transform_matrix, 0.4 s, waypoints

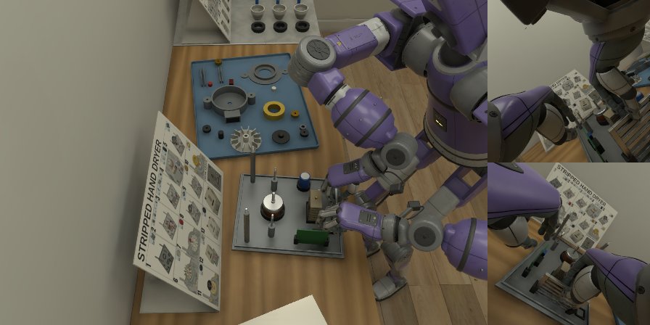R 398 51 95, 2 -3 -100, 83 -55 3, 1, tips 15 39 124, 24 55 125, 7 56 125, -10 43 56. L 479 123 132, 40 -41 -82, -58 58 -57, 12, tips 15 -33 125, 23 -60 126, 6 -61 125, -10 -40 66. Base. Camera 882 518 1027, -27 -57 -78, -90 44 -1
right matrix: 0.550 0.835 0.017 0.398 0.835 -0.550 -0.031 0.051 -0.016 0.031 -0.999 0.095; gripper: 0.001; thumb: 0.015 0.039 0.124; index: 0.024 0.055 0.125; middle: 0.007 0.056 0.125; ring: -0.010 0.043 0.056
left matrix: -0.707 -0.580 0.405 0.479 -0.707 0.579 -0.406 0.123 0.001 -0.573 -0.819 0.132; gripper: 0.012; thumb: 0.015 -0.033 0.125; index: 0.023 -0.060 0.126; middle: 0.006 -0.061 0.125; ring: -0.010 -0.040 0.066
base: 0.000 0.000 0.000

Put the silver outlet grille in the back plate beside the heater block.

right matrix: 0.550 0.835 0.017 0.398 0.835 -0.550 -0.030 0.051 -0.016 0.031 -0.999 0.095; gripper: 0.006; thumb: 0.015 0.038 0.124; index: 0.024 0.057 0.125; middle: 0.007 0.059 0.125; ring: -0.010 0.042 0.056
left matrix: -0.707 -0.579 0.405 0.480 -0.707 0.579 -0.406 0.124 0.000 -0.573 -0.819 0.133; thumb: 0.015 -0.033 0.124; index: 0.023 -0.060 0.125
base: 0.000 0.001 0.000
